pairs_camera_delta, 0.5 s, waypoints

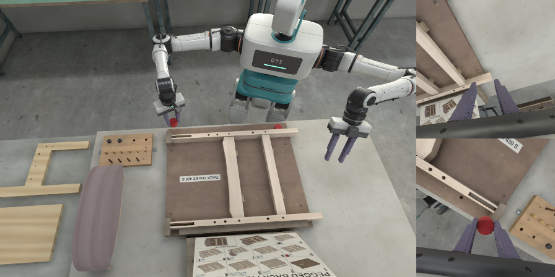R -170 -81 1131, -1 48 88, -89 40 -23, 38. L 504 78 927, -9 85 53, 98 15 -8, 43. Base. Camera 1911, 0 -48 -88

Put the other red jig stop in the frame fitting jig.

R: position x=+85 y=+7 z=+41 rotation rx=+0.1 ry=+9.8 rz=+16.6 grip=-38 | L: position x=+0 y=+0 z=+0 | base forward=+0 left=+0 turn_left=+0.0
